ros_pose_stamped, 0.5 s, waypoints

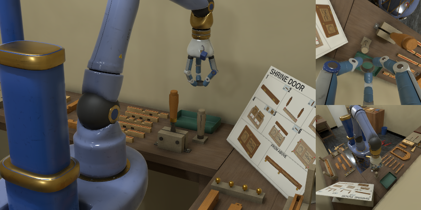R 499 -90 227, 1 0 -100, 0 100 0, 24, tips 0 -21 146, 16 8 146, -18 10 146. Base. Camera -808 -655 723, 81 45 -38, 49 -87 1
pose: {position: {x: 0.4994, y: -0.0899, z: 0.2269}, orientation: {x: 0.000, y: 1.000, z: -0.002, w: 0.005}}
gripper: {position: 0.0238}
thumb: {thumb_x: 0.0000, thumb_y: -0.0210, thumb_z: 0.1459}
index: {index_x: 0.0156, index_y: 0.0084, index_z: 0.1457}
middle: {middle_x: -0.0181, middle_y: 0.0104, middle_z: 0.1458}
base: {forward: 0.0000, left: 0.0000, turn_left: 0.000}

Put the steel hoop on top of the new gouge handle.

pose: {position: {x: 0.4246, y: -0.0385, z: 0.2403}, orientation: {x: -0.007, y: 1.000, z: -0.001, w: 0.002}}
gripper: {position: 0.0093}
thumb: {thumb_x: 0.0000, thumb_y: -0.0087, thumb_z: 0.1403}
index: {index_x: -0.0004, index_y: 0.0004, index_z: 0.1367}
middle: {middle_x: -0.0021, middle_y: 0.0006, middle_z: 0.1369}
base: {forward: 0.0001, left: 0.0000, turn_left: 0.000}
